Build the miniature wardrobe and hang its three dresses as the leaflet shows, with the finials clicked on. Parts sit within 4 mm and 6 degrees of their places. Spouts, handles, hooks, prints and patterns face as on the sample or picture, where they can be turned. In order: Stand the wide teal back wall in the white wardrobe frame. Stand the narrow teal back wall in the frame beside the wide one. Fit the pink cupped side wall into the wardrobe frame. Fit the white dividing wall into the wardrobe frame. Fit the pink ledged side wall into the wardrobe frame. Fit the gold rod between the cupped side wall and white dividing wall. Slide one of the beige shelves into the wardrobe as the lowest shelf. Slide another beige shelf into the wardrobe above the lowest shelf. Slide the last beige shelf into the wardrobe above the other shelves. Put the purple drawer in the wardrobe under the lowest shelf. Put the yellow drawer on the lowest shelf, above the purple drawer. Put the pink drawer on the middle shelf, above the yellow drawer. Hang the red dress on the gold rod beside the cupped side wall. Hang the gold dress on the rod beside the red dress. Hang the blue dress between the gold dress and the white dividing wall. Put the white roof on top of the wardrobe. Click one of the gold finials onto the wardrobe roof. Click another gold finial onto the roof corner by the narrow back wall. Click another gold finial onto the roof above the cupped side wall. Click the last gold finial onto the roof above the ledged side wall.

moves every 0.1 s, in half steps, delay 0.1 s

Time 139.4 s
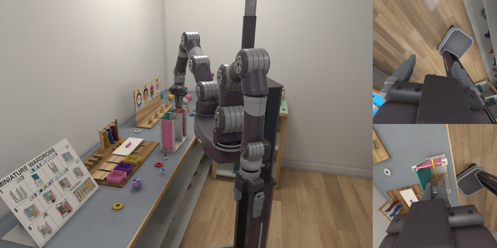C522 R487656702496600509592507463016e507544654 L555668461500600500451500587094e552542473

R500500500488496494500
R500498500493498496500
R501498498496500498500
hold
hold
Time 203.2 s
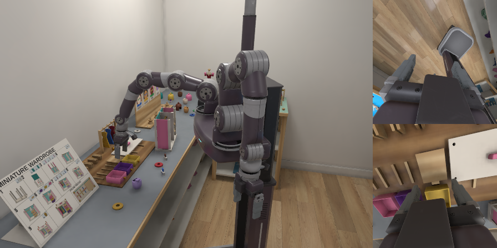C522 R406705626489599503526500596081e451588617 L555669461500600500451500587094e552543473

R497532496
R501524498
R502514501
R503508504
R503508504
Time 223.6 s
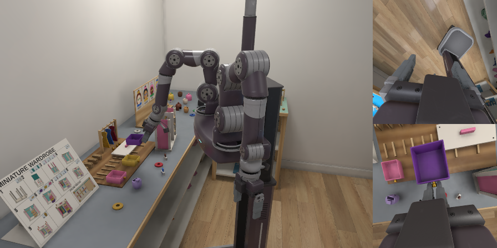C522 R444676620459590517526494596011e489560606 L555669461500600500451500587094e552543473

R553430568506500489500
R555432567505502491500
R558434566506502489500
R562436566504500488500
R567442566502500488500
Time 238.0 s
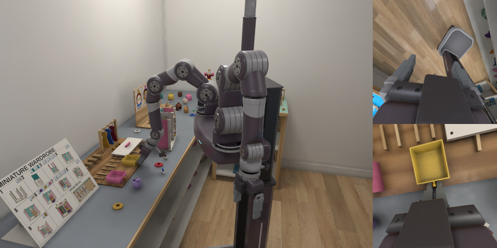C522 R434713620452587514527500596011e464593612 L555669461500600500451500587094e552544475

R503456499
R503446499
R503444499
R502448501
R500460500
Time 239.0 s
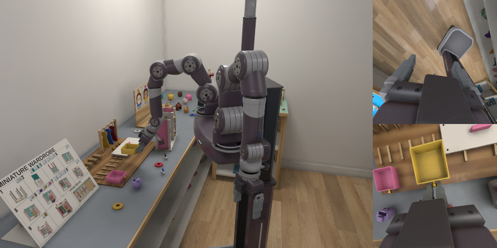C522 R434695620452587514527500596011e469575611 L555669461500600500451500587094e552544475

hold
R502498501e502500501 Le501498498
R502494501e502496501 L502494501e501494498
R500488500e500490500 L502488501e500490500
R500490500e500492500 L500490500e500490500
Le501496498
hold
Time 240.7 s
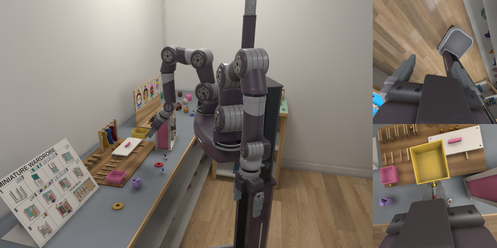C522 R450674632445582514525501597011e486557623 L555668461500600500451500587094e552542474

R564434551505500507500
R567440553504500509500
R571444555503498508500
R576452558502498505500
R580462558503498504500
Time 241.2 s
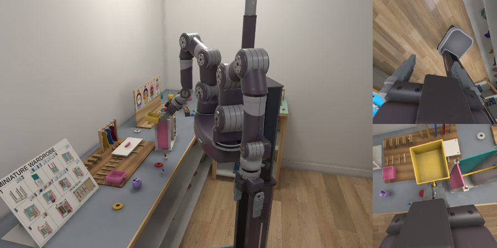C522 R467656646438577515523500597011e508542631 L555668461500600500451500587094e552542474

R585474558503498504500
R588488557501498503500
R590502556500496500500
R590514556
R586526556501498498500
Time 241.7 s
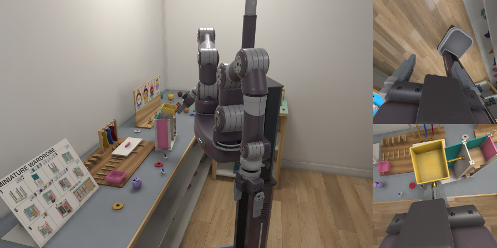C522 R490650662434574513520500598011e529539640 L555668461500600500451500587094e552542474

R583536557502496496500
R575548559500496496500
R562560562499498493500
R545570566498498490500
R528576567499498488500
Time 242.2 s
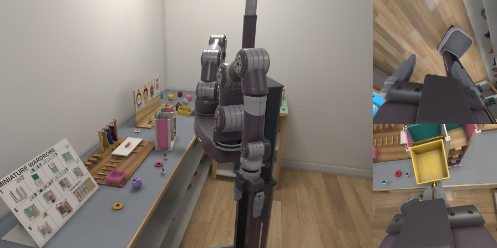C522 R511661677435575510517501599011e544550654 L555667461500600500451500587094e552542474

R509582565500498487500
R493586562500498487500 L498500499
R483586559500500487500
R479580554500500487500
R480566543500500487500
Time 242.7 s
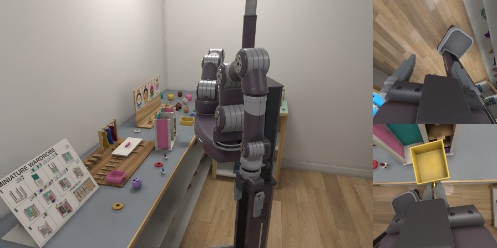C522 R513684694443582507514501599011e542570669 L555667461500600500451500587094e552542474

R482550534500500491500
R488534523501500494500
R493520514
R495510509501500498500
R498506504
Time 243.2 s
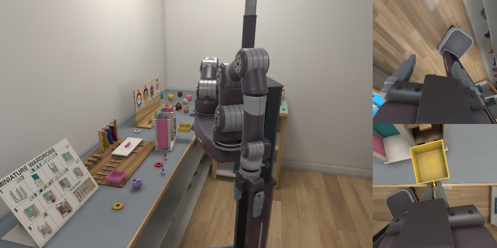C522 R510697702449586506513501599011e537581674 L555667461500600500451500587094e552542474

R497502501501500498500
hold
hold
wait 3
R497498496
hold
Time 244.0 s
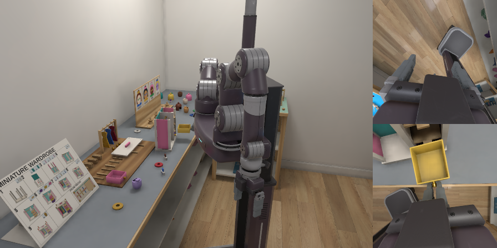C522 R509698703450586506513501599011e536582675 L555667461500600500451500587094e552542474

hold
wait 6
R494496499499502502500
R487496500499504502500
R486498502
R487498500
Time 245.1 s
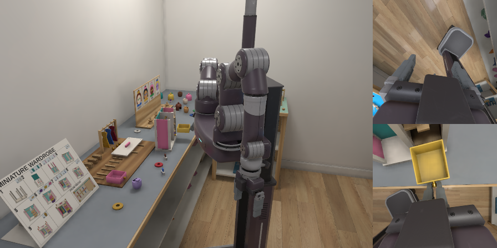C522 R508698703450586506514501599011e535582675 L555667461500600500451500587094e552542474

R489498499
R494498499
hold
hold
hold
R498498499498502499500
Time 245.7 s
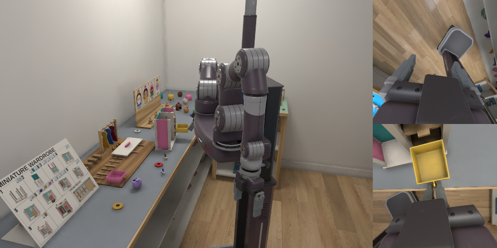C522 R506698703450586506514501599011e534582675 L555667461500600500451500587094e552542474

hold
R499500497500500500500
hold
hold
R492498498
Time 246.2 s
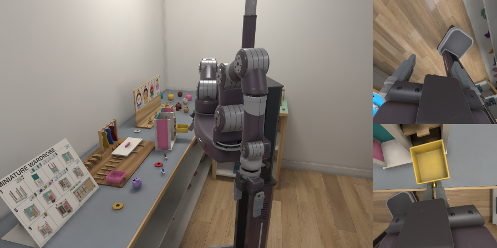C522 R506698703450586506515502599011e534582675 L555667461500600500451500587094e552542474

R484500501
R471500503
R460500504
R453498503
R453498505
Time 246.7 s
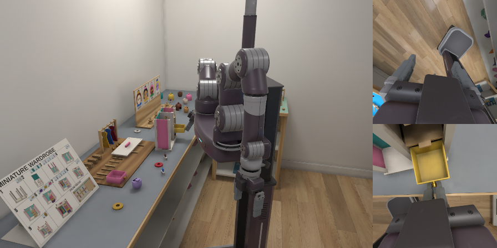C522 R499699704450586506515502599011e529583675 L555667461500600500451500587094e552542474

R453498505
R453498503501500503500
R455498504
R457498505
R467498503
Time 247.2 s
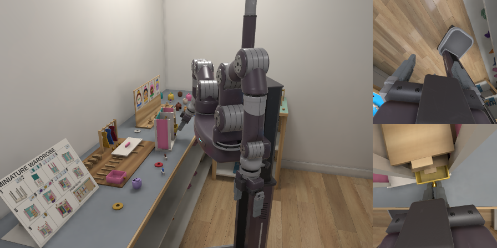C522 R486699705449586506515502599011e520584675 L555667461500600500451500587094e552542474

R477498501
R484498501
R491500500
hold
hold
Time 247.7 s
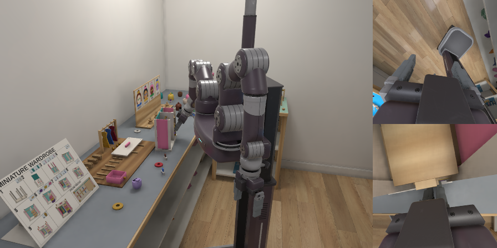C522 R482699706449586506515502599011e516585675 L555667461500600500451500587094e552542474

hold
R499498497500500500510
R499498497500500500509
hold
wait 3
R513492498
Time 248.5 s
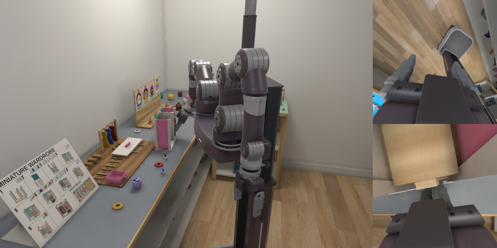C522 R482699706449586506515502599020e516585675 L555667461500600500451500587094e552542474

R525486495
R537480490
R541476481
R530482464
R511490445
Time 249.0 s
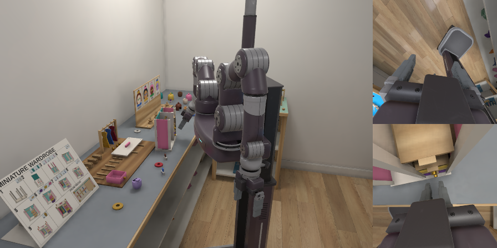C522 R490695703449586506515502599020e521580674 L555667461500600500451500587094e552542474

R496494426501500498500
R491494409501502498510
R490492398
R486492393
R481492393500500500500
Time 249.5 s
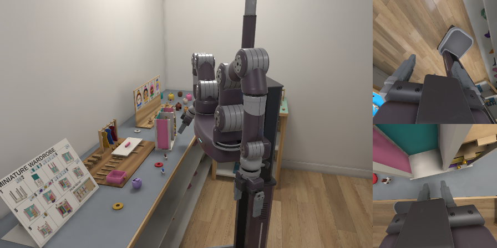C522 R489693680450586508517501599030e520574667 L555667461500600500451500587094e552542474

R474490394500502500500
R465486398e460488443 Le501500498
R456484403499502502500
R447482407
R440480412499502502500
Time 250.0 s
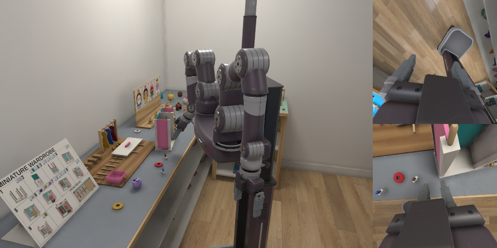C522 R481689652451586510519500598030e510570652 L555667461500600500451500587094e552542474

R432478417499502502500
R426476421499502502500
R423476424
R419478426499502502500
R420482424
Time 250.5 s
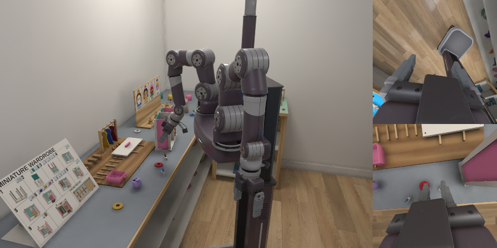C522 R463683631452587512521499598030e489564629 L555668461500600500451500587094e552542474

R421488423496502503500
R423498419496502503500
R426508416497502501500
R435518412497502501500
R441528410497502501500
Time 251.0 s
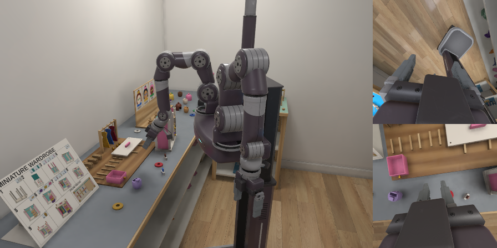C522 R444683609452587513524499597030e478563604 L555668461500600500451500587094e552542474

R450540411497502501500
R456548412
R460552416
R465552421497502501500
R472544432
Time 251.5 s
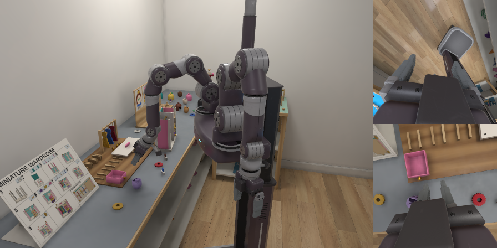C522 R432696586452587514525498597030e470575583 L555668461500600500451500587094e552542474

R479534446
R484524462
R490514477
R493506487
R497504494
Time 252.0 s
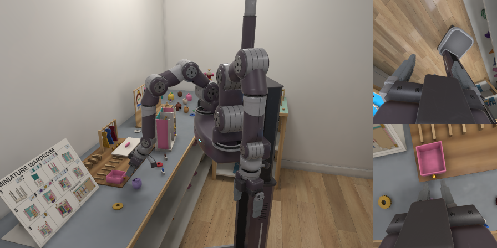C522 R428704575452587514526499597030e468584573 L555668461500600500451500587094e552542474

hold
hold
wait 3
R501500503
R502500505
hold
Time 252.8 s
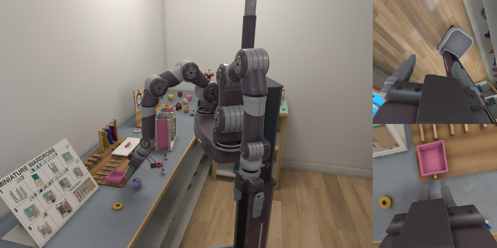C522 R428704574452587513526499597030e468585572 L555668461500600500451500587094e552542474

hold
hold
R495510506500502500500
R488522510502502501500
R483528511
R481530510
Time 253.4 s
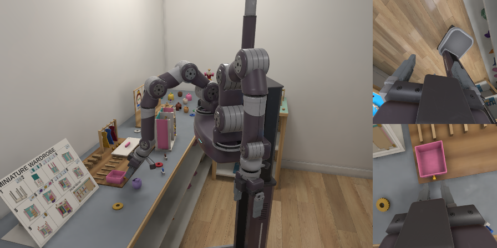C522 R426707576452587514527499596030e466588573 L555668461500600500451500587094e552542474

R485526508
R490518506
R495512504
R496506503
hold
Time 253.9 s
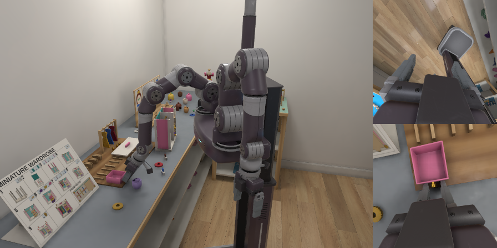C522 R422713577452587515527499596030e464595575 L555668461500600500451500587094e552542474

hold
R502498501499500502470
hold
hold
hold
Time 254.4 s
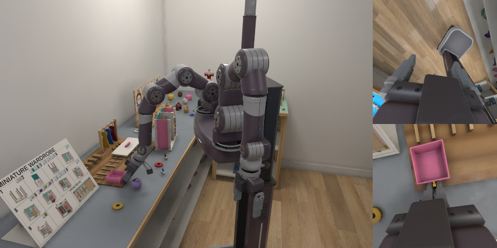C522 R422714577451586514527499596011e464595575 L555668461500600500451500587094e552542474

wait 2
R502484501
R502468501
R503454504
R505444507
R516442522502500496500
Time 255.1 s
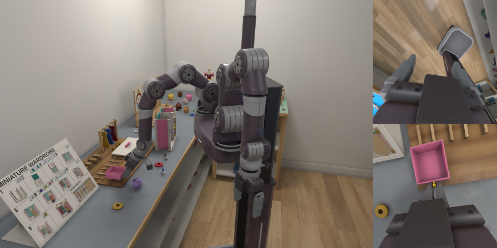C522 R423706577451586514527499596011e465589575 L555668461500600500451500587094e552542474

R526444541501500494500
R536442557501500494500
R545436569501500494500
R550432573502502492500
R549432575503502490500
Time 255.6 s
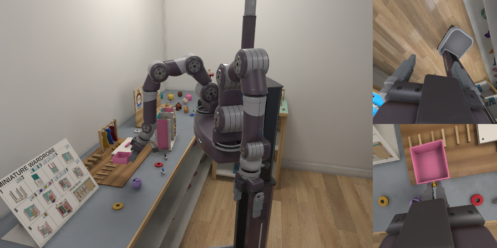C522 R431689590456589514526498597011e469571584 L555668461500600500451500587094e552542474

R549432575503500490500
R551432576502500492500
R552434577502500492500
R553434575501500489500
R553436575501500489500
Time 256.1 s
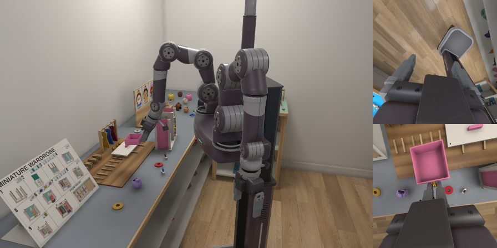C522 R445670610463592514525495597011e482551600 L555668461500600500451500587094e552542474

R555438576503500490500
R559440578503500490500
R561444577501500489500
R565450579502500488500
R569454579502500488500
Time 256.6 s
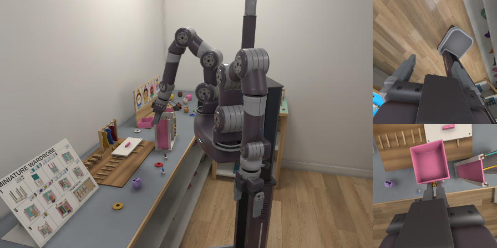C522 R460653630471595514524493597011e501536611 L555668461500600500451500587094e552542474

R573460581502500488500e544470519
R577466581502500488500e533470524 Le499500506
R582474581500500487500e525476526
R585482580501498485500
R585486578501498485500
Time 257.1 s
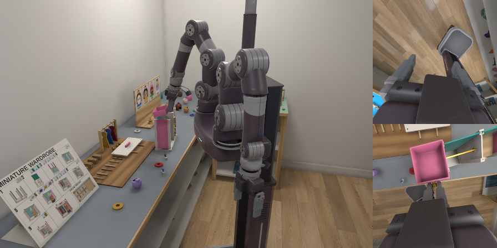C522 R479643651480597513522491597011e514528615 L555668461500600500451500587094e552542475

R586492577500498487500
R586502577501498489500
R582512576500498491500
R574526579500498496500
R564540581500496500500
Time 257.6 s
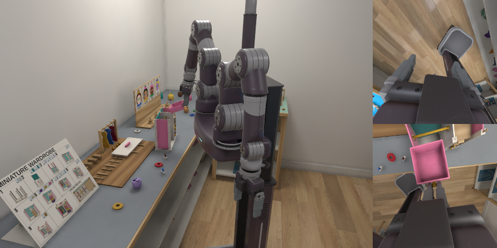C522 R501643672488599511518491598011e520529625 L555668461500600500451500587094e552542474

R548556577500496509500
R533570571499496515500
R518582566500496522500
R504588558500496527500
R496590552500496530500
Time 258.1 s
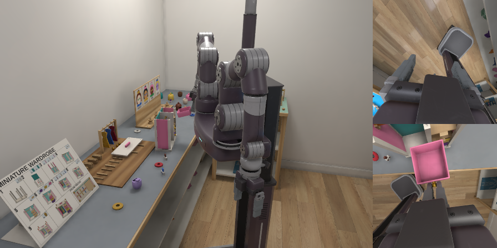C522 R511662691474596508515496599011e526544647 L555667461500600500451500587094e552542474

R491588547500496530500
R493574539500498525500
R493558530501500521500
R494540520502500514500
R496526512502498510500
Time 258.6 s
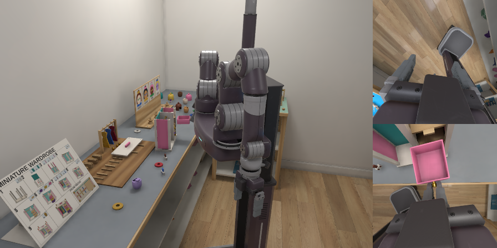C522 R509682701452588505513501599011e534570662 L555667462500600500451500587094e552542474

R497514505
R498506504
hold
hold
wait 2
R499500497499500502500
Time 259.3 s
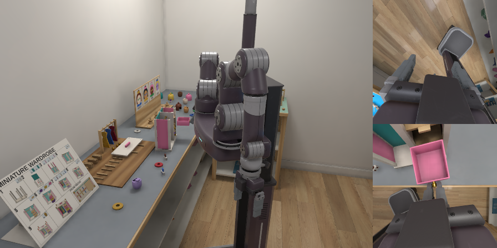C522 R509685703450586505512501599011e535575665 L555667461500600500451500587094e552542475

R497500496
R497498496
hold
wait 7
R500498500501504498500
R502500501501506498500
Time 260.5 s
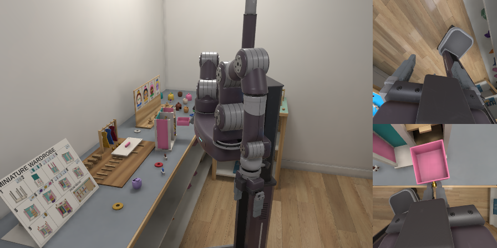C522 R509685703449586505512502599011e535575665 L555667461500600500451500587094e552542475

R502500501
R500498500502502501500
hold
R498498499
hold
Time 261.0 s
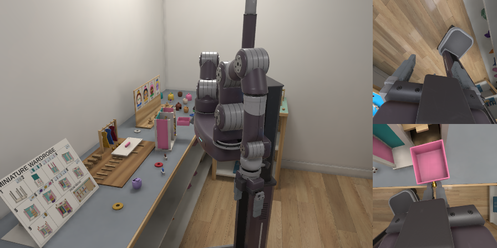C522 R509686703450586507515501599011e535575664 L555667461500600500451500587094e552542475

hold
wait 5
R487500500
R474502502
R462502503
R453500505
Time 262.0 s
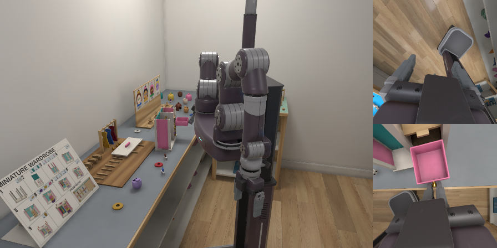C522 R505686704450586507515501599011e533576664 L555667461500600500451500587094e552542475

R451498504
R453498505
R453498505
R453498505e469498508 Le499500502
R453498505
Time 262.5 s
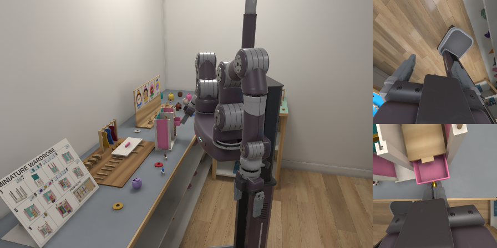C522 R492686705450586507515501599011e525576665 L555667461500600500451500587094e552542475

R455498504
R464498504
R477500501
R485500499
R492500498
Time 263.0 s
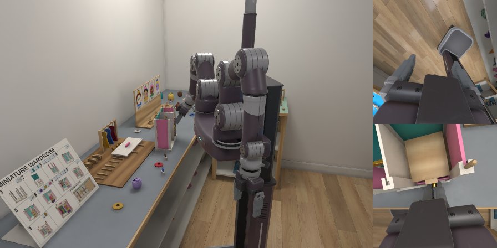C522 R483687706450586507515501599011e518577666 L555667461500600500451500587094e552542475

hold
R498498499
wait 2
R499498497500500500510
R499498497500500500509
hold
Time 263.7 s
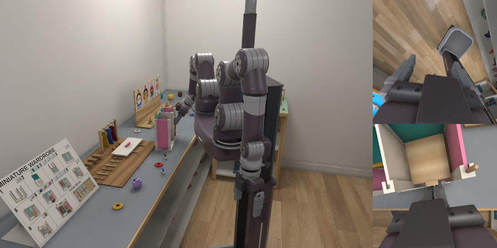C522 R482687706450586507515501599021e518577666 L555667461500600500451500587094e552542475

hold
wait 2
R513492498
R525486495
R539476491
R543464491
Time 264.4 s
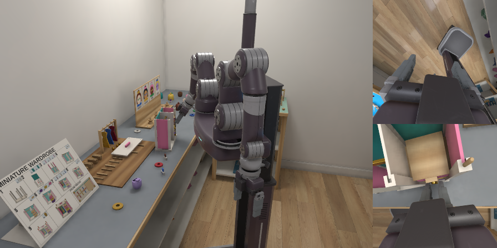C522 R485685706450586507515501599020e520576666 L555667461500600500451500587094e552542475

R526450489500502500500
R505438487500502500504
R492420485
R483406485499502497500
R469406482
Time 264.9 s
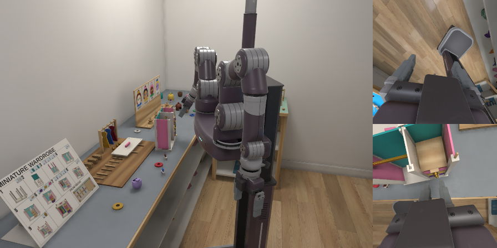C522 R490670704450586508517500599024e523562660 L555667461500600500451500587094e552542475

R452414480500502500500
R431432480499502502500
R411454481499502502500
R398476483500502500500
R393492485500504500500
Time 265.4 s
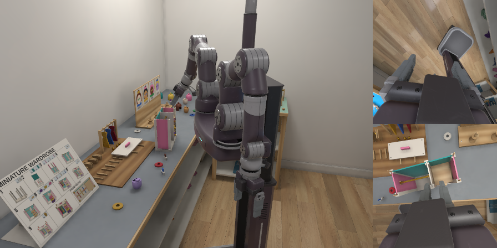C522 R475650699450586510519500598024e516548649 L555668461500600500451500587094e552542475

R393504485
R393510485499502502500
R392516487501502503500
R394520488501502503500
R395524486500502504500
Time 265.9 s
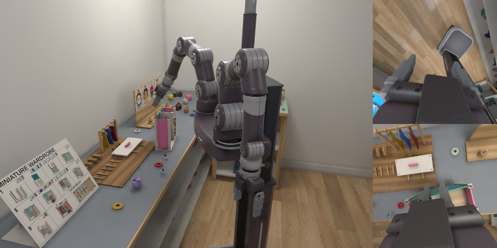C522 R447652695451587511522500598024e500551648 L555667461500600500451500587094e552542475

R394526488502502505500
R396530488503502508500
R398534488503504511500
R401542487504504513500
R405550487506502519500
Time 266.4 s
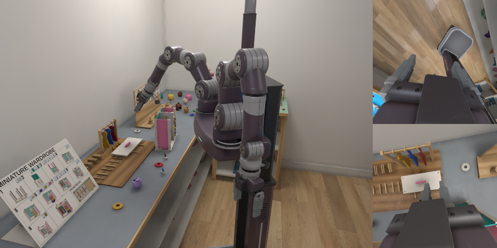C522 R418661691447584513524500597024e483563648 L555667461500600500451500587094e552542475

R415560490508502524500
R430566491509504527500e487614482 Le501500498
R448560491509504527500
R463548492509502523500
R477530497507502517500
